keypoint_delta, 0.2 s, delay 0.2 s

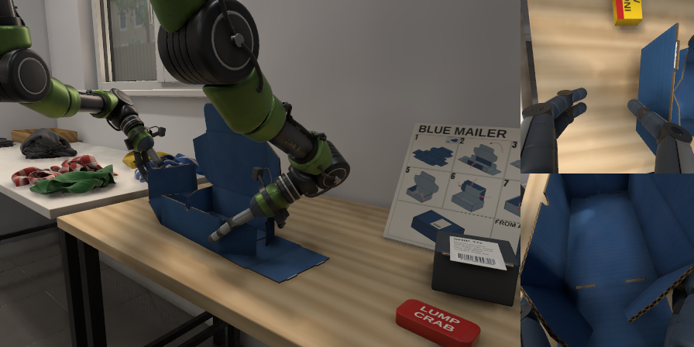R -26 294 774, -45 73 51, 76 2 65, 126, tips 0 -92 134, 12 92 134, -12 94 136. L -299 236 1041, 31 95 10, 65 -13 -75, 57, tips 0 38 146, 12 -37 147, -12 -37 147. Base. Camera 330, 0 21 98, 100 -1 0

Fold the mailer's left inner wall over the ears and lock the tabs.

R500500500t500502501i500496502m500500500 L534480460508497500502498507t500500500i500500500m500500500 B500500500
